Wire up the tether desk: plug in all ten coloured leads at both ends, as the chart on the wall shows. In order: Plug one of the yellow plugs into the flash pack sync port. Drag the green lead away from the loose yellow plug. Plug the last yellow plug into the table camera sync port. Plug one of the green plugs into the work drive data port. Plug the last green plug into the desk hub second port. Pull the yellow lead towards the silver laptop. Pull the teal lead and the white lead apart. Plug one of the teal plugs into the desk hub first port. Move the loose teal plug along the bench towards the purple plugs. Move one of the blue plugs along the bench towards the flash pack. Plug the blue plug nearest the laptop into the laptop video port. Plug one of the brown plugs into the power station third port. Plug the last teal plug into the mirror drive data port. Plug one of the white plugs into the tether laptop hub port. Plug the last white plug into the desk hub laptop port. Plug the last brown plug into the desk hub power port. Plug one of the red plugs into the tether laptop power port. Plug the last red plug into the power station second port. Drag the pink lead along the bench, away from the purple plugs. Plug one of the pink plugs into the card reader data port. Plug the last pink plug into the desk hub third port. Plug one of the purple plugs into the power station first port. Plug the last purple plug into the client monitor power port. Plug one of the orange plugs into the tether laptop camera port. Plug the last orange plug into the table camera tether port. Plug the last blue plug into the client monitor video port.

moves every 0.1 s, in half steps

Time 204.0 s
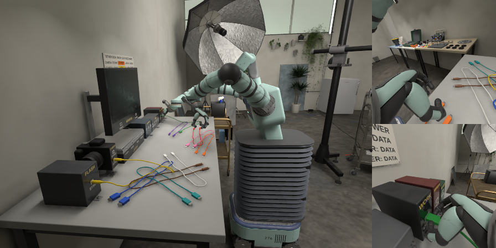C516 R447594642430572502506503600008t514524591i515552592m505538552e539536648 L513574491469583454417500556015t514480590i515441592m505463562e547507472

R506494500t500497500i500502500 L500522591491480506500
R518484499t500495500i499506500m500500502 L500522591491478506500
R531470498500502500500t500497500m500499505 L500524591491480506500
R552454501499506498500t500499500m500498506 L500524591491480505500
R572444507499510496500t500501500m500499506 L499524587493480504500e464530590
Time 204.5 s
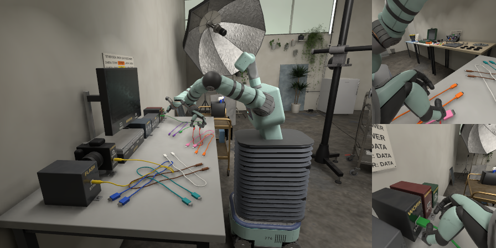C516 R456586642430572503508503600014t514520591i514558592m505536558e542529652 L512582516476576440408501539015t514480590i515441592m505463562e532515494

R586452518500520494500m500500505 L500518568495484503500e476526573
R591464529500530492500 L500510546497490503500
R592472535499534490500m500500502 L500504523
R591480540499536490500
R590482542499536490500
